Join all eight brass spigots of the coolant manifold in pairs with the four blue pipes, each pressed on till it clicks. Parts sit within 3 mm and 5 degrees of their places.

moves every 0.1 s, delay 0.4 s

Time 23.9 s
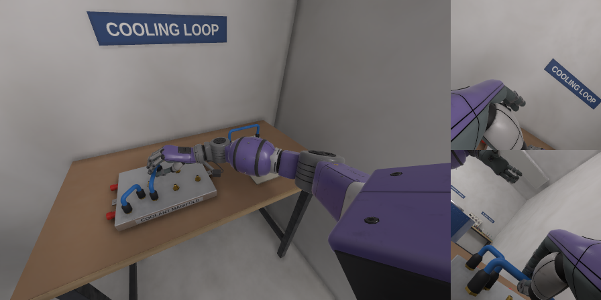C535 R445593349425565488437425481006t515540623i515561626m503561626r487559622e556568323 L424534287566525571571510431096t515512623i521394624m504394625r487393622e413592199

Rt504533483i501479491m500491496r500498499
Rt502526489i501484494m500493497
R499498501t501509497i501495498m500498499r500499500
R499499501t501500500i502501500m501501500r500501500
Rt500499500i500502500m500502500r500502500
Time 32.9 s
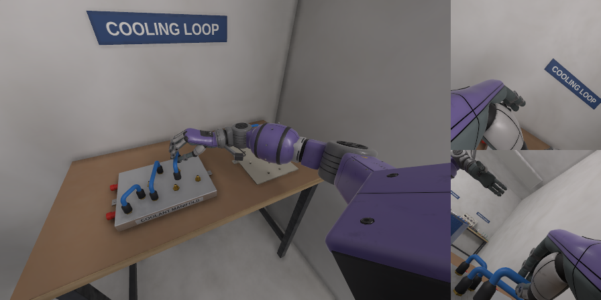C535 R462583355425565488437424484008t515535624i521558625m504558625r487558621e569562322 L424534287566525571571510431096t515512623i521394624m504394625r487393622e414591198

hold
R500502500498502500500
R500504500497503499500
R500505500497503499500
R500506500
R500508500
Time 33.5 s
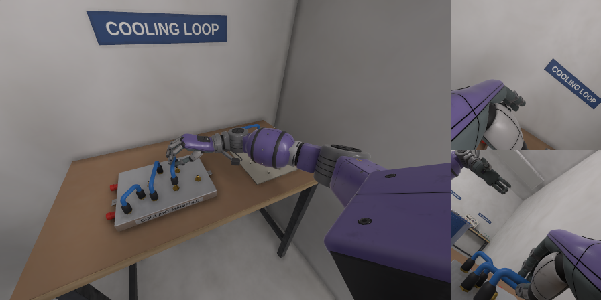C535 R460586354425565487437424484008t515535624i521558625m504558625r487558621e567564322 L424534287566525571571510431096t515512623i521394624m504394625r487393622e413591198

R500509500
R500509500
R500507500
R500504500
hold
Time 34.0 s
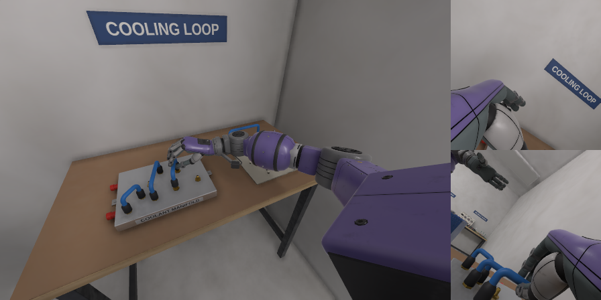C535 R460589354425565488436424488008t515535624i521558625m504558625r487558621e567565321 L424534287566525571571510431096t515512623i521394624m504394625r487393622e413591198

hold
R501503500t502524489i499484493m500492496
R501506501t503530485i499480491m500490495r501498500
R502509501t504532485i499478491m500488495
R503513501t504530486i500477490r501496499
R503517501m501487494
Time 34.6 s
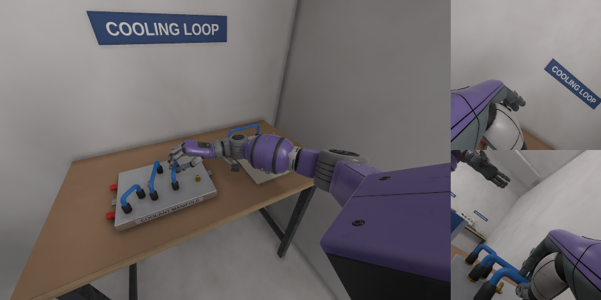C535 R460592354425565488436424488008t515536624i521558626m504558625r487558621e567567321 L424534287566525571571510431096t515512623i521394624m504394625r487393622e413591198

R503520500t504529485i497477490m502488495
R503520501
R502517501
R500510499
R499503498
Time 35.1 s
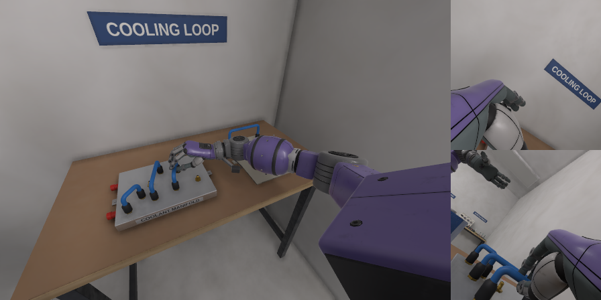C535 R461593355423563488438423488006t515539623i521561626m503561626r488560622e566568321 L424534287566525571571510431096t515512623i521394624m504394625r487393622e414592199

R498498498
R498495498
R499496499t503531484i494479491m500489495r500496498
R500497499
hold
